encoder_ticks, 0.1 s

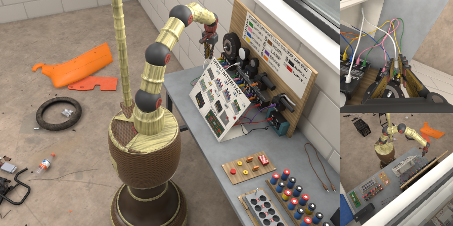R joints -37 24 31 69 -1 49 11, 588 422 176, 9 6 -99, -45 89 1, 13. Torso joints 221. Base. Camera -315 -1125 1483, 26 64 -72, 93 -37 1
1624,2316,2405,2832,2039,2611,2176,13,221,0,0,2048

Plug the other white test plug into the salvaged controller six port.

1668,2308,2391,2829,2022,2644,2284,6,221,0,0,2048
